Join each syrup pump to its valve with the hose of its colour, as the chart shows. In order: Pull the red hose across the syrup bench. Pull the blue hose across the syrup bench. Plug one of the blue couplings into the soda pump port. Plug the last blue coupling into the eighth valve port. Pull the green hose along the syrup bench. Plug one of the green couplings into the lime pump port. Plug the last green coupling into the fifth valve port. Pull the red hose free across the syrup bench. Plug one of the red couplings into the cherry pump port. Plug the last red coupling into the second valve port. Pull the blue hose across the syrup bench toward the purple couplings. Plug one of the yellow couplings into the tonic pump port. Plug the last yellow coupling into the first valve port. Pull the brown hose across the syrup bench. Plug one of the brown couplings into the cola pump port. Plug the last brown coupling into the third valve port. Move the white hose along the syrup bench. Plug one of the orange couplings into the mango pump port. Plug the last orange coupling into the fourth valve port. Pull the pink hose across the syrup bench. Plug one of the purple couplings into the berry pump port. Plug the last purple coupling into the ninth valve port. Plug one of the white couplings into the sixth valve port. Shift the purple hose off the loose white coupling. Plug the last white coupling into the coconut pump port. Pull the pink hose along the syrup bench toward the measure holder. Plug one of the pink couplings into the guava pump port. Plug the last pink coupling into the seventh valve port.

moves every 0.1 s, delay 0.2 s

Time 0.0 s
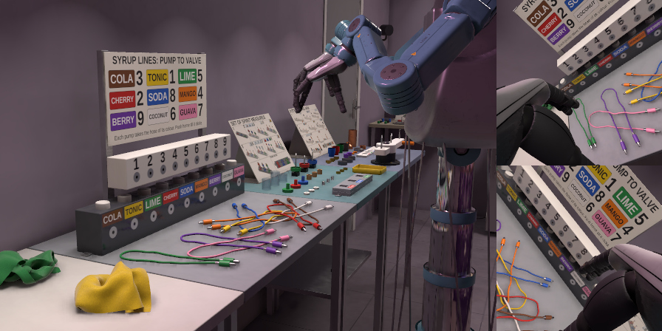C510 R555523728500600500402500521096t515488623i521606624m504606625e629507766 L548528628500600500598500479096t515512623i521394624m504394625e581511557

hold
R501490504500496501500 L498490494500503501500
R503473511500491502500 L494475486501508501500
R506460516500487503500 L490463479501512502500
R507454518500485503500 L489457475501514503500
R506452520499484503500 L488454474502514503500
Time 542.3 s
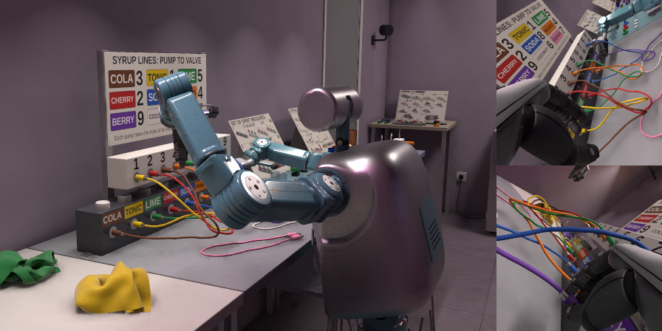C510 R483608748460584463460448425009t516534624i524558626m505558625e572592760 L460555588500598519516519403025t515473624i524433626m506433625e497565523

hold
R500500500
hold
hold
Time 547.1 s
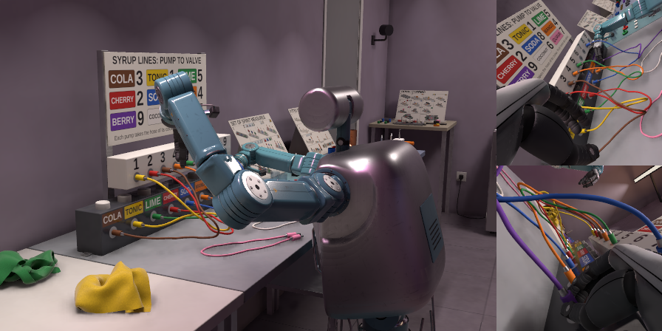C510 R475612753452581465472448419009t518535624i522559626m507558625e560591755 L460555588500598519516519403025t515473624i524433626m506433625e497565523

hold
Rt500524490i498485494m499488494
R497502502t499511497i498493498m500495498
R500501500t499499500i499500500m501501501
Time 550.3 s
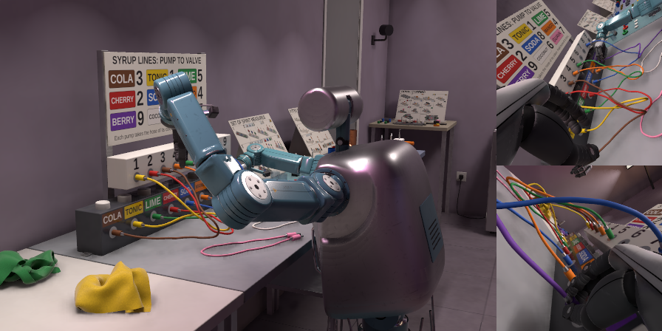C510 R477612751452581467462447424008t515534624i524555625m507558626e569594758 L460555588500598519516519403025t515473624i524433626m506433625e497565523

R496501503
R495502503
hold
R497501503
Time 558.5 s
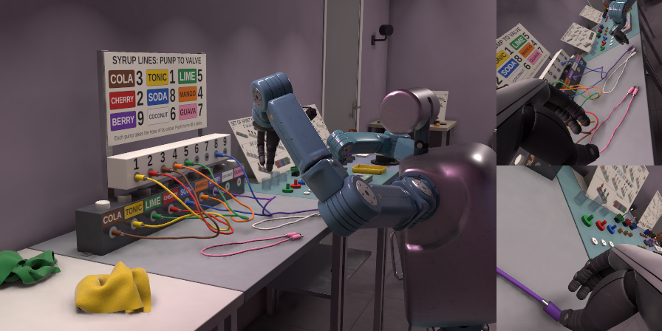C510 R569611737506600503478498598025t515527625i524566625m506566626e631570752 L511555577500598519516519403025t515473624i524433626m506433625e548565512

R500513500e500498499
R499525499500501499500e498496499
R500526499e498496499
R500521500
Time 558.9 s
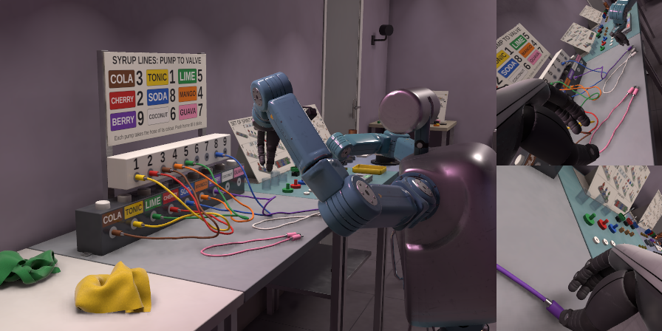C510 R569617737507600503479498598025t515527625i524566625m506566626e631569752 L511555577500598519516519403025t515473624i524433626m506433625e548565512

R500514500
R500509500
R500505500
hold
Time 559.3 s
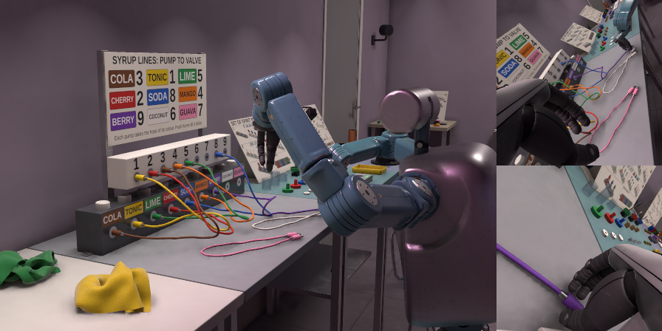C510 R568623737507600503479498598025t515527625i524566625m506566626e630570752 L511555577500598519516519403025t515473624i524433626m506433625e548565512

hold
Rt500503500i500498500m500496500
Rt500505500i500496500m500494500
Rt500506500i500496500m500494500
Rt500506499i500495500m500494499
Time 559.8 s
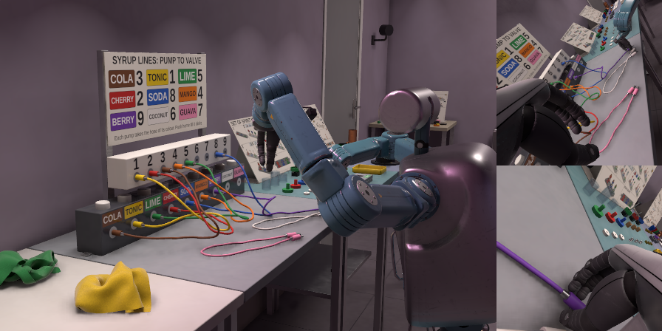C510 R568623736507600503479499598021t515528625i524565625m506563626e630571752 L511555576500598519516519403025t515473624i524433626m506433625e548565512

Rt501507499i500495500m500494499
Rt501504500i500495500m500499500
Rt501501500i500495500
Rt501506498i499498499m500496498
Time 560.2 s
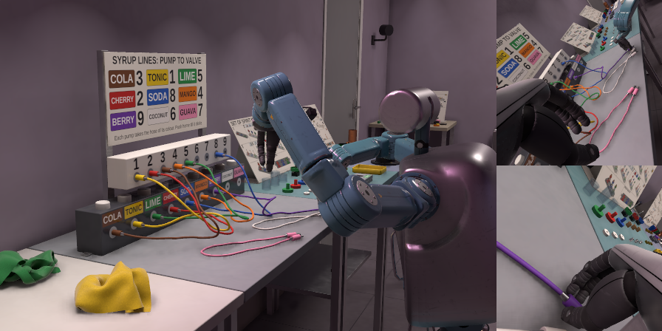C510 R568623736507600503479499598013t514531625i524559626m507559626e630571752 L511555576500598519516519403025t515473624i524433626m506433625e548565512

Rt502517494i498493497m499491496
Rt503528489i498489495m499487493
Rt504529488i498487495m499486493
hold
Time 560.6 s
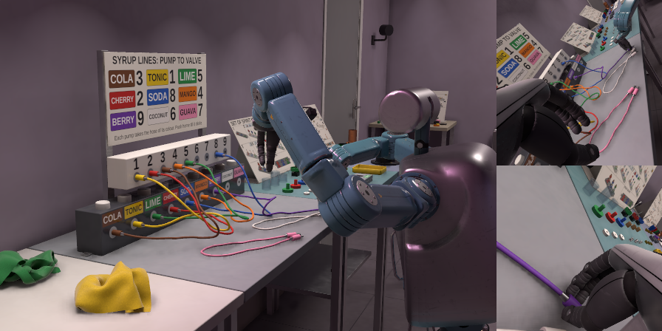C510 R568623736507600503479499598010t515533624i524558625m506558625e630571752 L511555576500598519516519403025t515473624i524433626m506433625e548565512

hold
hold
Rt502521492i498491496m498490495
Rt501507498i499497499m499496499
Rt500499500i500501500m501500500
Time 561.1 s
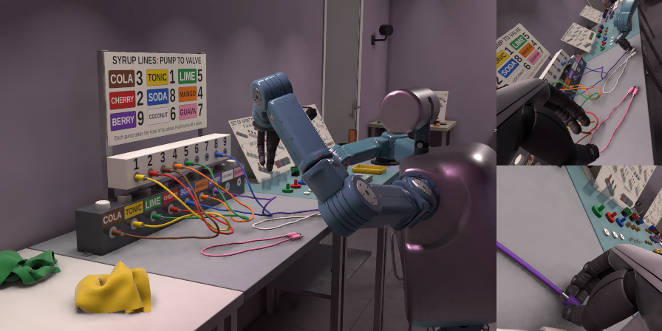C510 R568623736507600503479498598010t515533624i524558625m507558625e630571752 L511555576500598519516519403025t515473624i524433626m506433625e548565512

Rt500499500i500501500m501501500
Rt500498500i500502500m501502500
Rt500498500i500502500m500502500
Rt500495500i500505500m500506499
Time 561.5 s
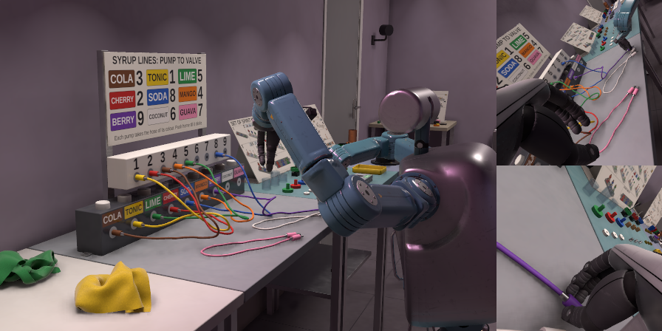C510 R568623737507600503479498598013t515531624i524560625m508559625e630571752 L511555577500598519516519403025t515473624i524433626m506433625e548565512

Rt500495500i500506500m499506499
Rt501494500i500507500m499504500
Rt501495501
Ri500504501
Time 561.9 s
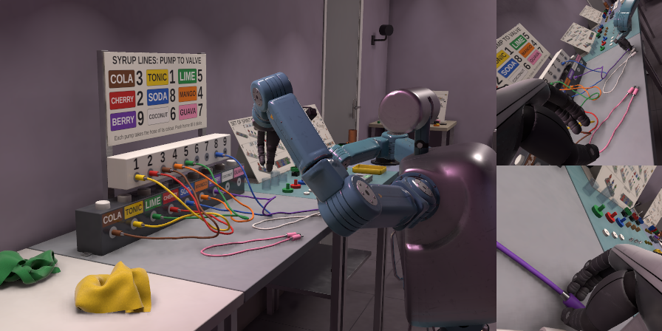C510 R568624737507600503479498598022t514528624i524564625m507565625e630571752 L511555577500598519516519403025t515473624i524433626m506433625e548565512

Rt501501500i500501500
Rt501510498i499495499m500496498
R502501500t502518495i499491498m499492497
R503501501t502521494i499490498m499491497
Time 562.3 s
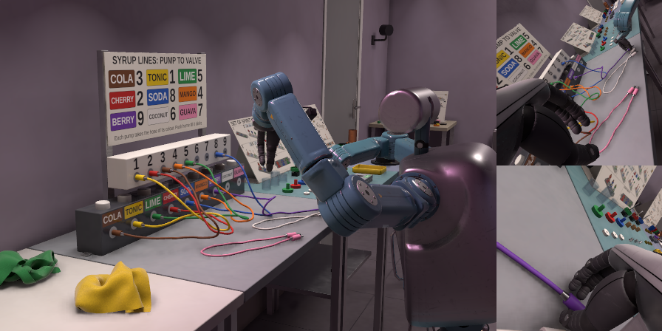C510 R568624736507600503479498598023t515528624i524567625m507565625e630571752 L511555576500598519516519403025t515473624i524433626m506433625e548565512

Rt501511497i499494499
Rt500502500i500498500m500498500
Rt499498501i500500501m500499500
Rt499497500i500501500m500500501
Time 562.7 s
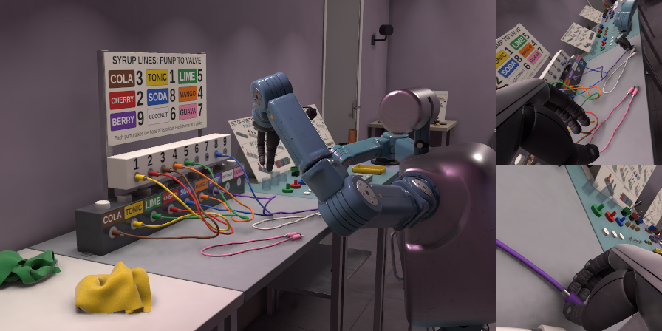C510 R569624737507600503479498598012t516536623i523563624m506562624e631571752 L511555576500598519516519403025t515473624i524433626m506433625e548565512

Rt499500500m500499500
Rt501510497i500497499m500496498
Rt502519493i499492498m500491496
Rt502521491i499490496m500490495
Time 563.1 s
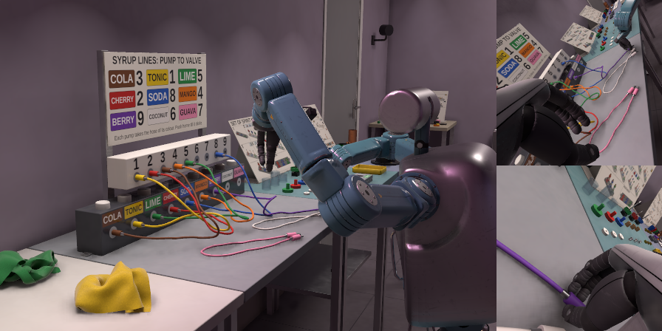C510 R569624737507600503479498598013t516534623i523563624m506562624e631571752 L511555577500598519516519403025t515473624i524433626m506433625e548565512

Rt502521491i498488496m499488495
Rt502520492
hold
hold
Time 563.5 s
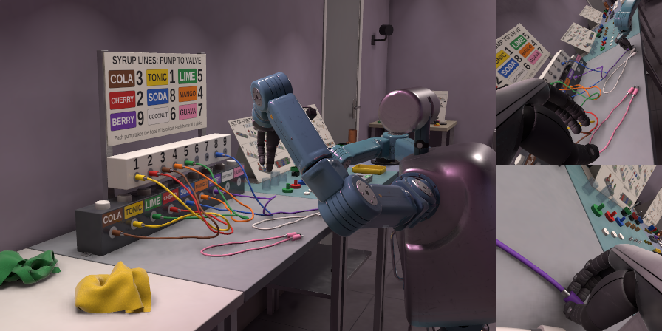C510 R569624737507600503479498598010t516537622i523562624m506561624e631571752 L511555577500598519516519403025t515473624i524433626m506433625e548565512

hold
Rt501511497i500494499m500494498
Rt500501500i501500500m500499500
Rt500499500i500501500m500501500
Rt500499500i499502500m500502500
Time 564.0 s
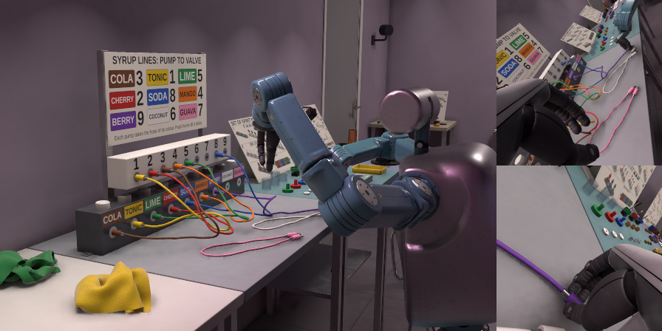C510 R569623737507600503479498598011t516535623i523562625m506561624e631571752 L511555577500598519516519403025t515473624i524433626m506433625e548565512

Rt500499500i499502500m500502500
hold
Ri500502500
Rt500499499
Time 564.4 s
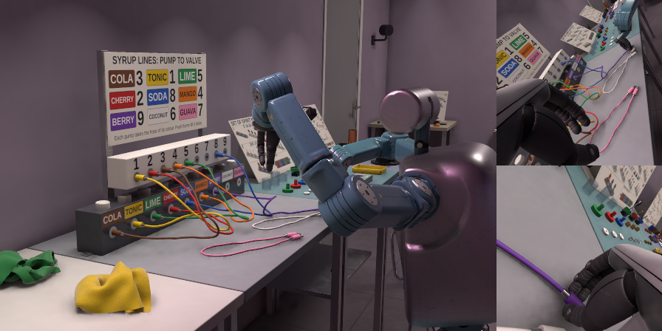C510 R569624737507600503479498598015t516534623i522564625m506563625e631571752 L511555577500598519516519403025t515473624i524433626m506433625e548565512

hold
hold
R501494500e502493500
R501483500i500502500e501485498
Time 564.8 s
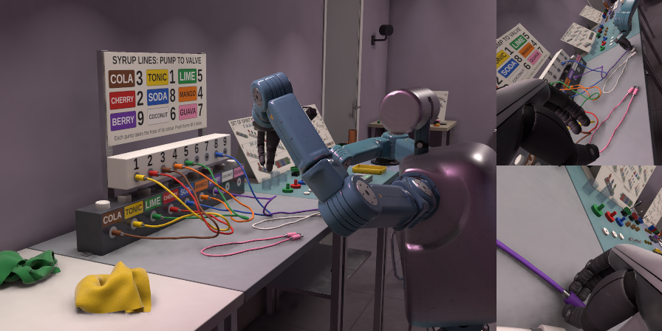C510 R569624737507600503479498598016t516533622i522565624m506564625e631571752 L511555577500598519516519403025t515473624i524433626m506433625e548565512

R500473500t500497501i501501500m500501500e502478497
R499470500t500496501i501500500m500502500e503477497
R500477500t500496502i501500501e503481497
R500489500t500497502m501502501e500492498
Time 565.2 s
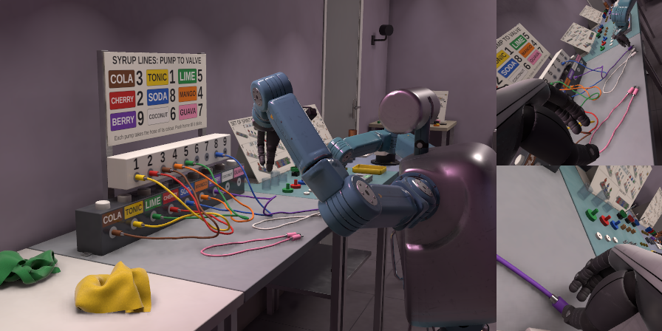C510 R569614737507600503479498598020t516531623i523566624m506564625e632563751 L511555577500598519516519403025t515473624i524433626m506433625e548565512

Rt500498501e500499500
hold
hold
R500513500
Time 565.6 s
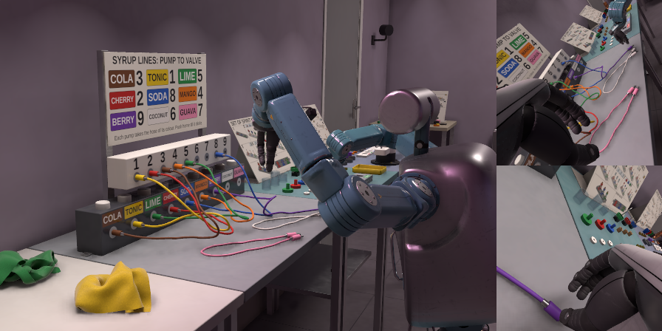C510 R569611737507600503479498598024t515528624i524566625m507566626e632561751 L511555577500598519516519403025t515473624i524433626m506433625e548565512

R500526501
R501528501
R501521500
R500514500
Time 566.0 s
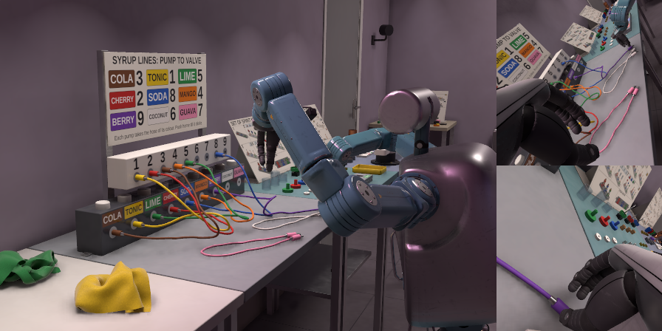C510 R569619737507600503479498598024t515527624i524566625m507566626e632564751 L511555577500598519516519403025t515473624i524433626m506433625e548565512

R500510500
hold
R500502500
Rt500499500
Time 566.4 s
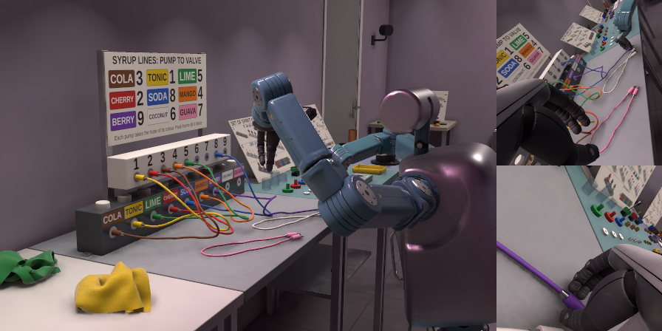C510 R569623737507600503479498598024t515528624i524566625m507566626e631566751 L511555576500598519516519403025t515473624i524433626m506433625e548565512

hold
Rt500502500i500497500m500497500
Rt500504500i500495500m500494500
hold
Rt500504500i500494500m500494500
Rt500504500i500494500m500494500
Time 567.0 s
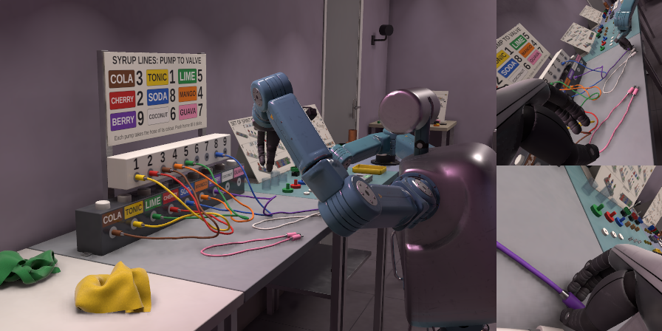C510 R569623737507600503479498598017t515530624i524563626m507562626e631566751 L511555576500598519516519403025t515473624i524433626m506433625e548565512

Rt500504500i500494500m500494500
Rt500499500i500493499m500500499
Rt501511497i499495498m499494497
Rt502522492i498491496m499490494
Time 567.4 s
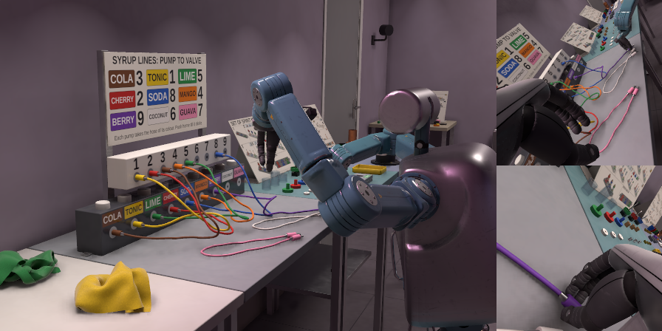C510 R569623737507600503479498598013t515530625i524558626m507558626e631566751 L511555577500598519516519403025t515473624i524433626m506433625e548565512

R501502499500500500500t504531487i497488494m499486493
Rt504529488
Ri497487495
hold
